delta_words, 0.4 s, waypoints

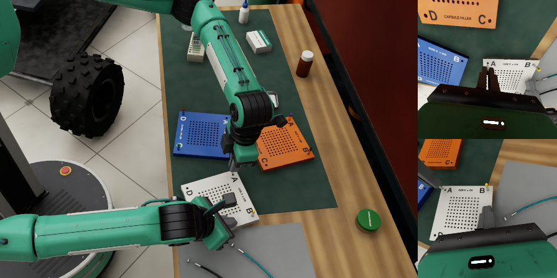R 87 864 412, 57 74 36, 54 0 -84, 0. L 98 836 554, -9 100 -2, 20 0 -98, 5. Camera 1756, 3 80 60, 100 -4 0

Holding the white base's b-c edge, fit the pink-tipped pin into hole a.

R down 5 tipaway 0 L right 3 down 6 tipaway 0 close 5
